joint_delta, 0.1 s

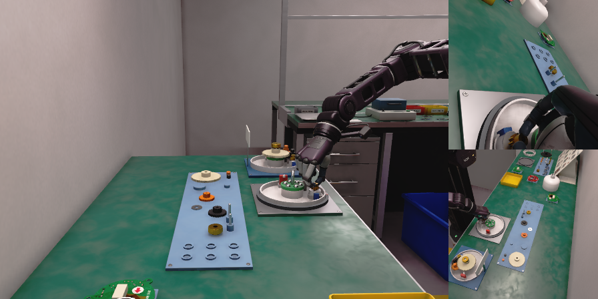R joints 97 84 -124 124 86 -29 -19, 376 -241 38, 5 1 -100, 60 80 4, 3, tips 15 27 90, 16 47 92, 6 38 53, -8 35 47, -18 35 43. Torso joints 599. Base. Camera 445 591 332, 16 -96 -24, -99 -16 -1

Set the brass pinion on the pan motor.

R500500500500500501500498t501503499i500496498m500500500r500500500l500499501
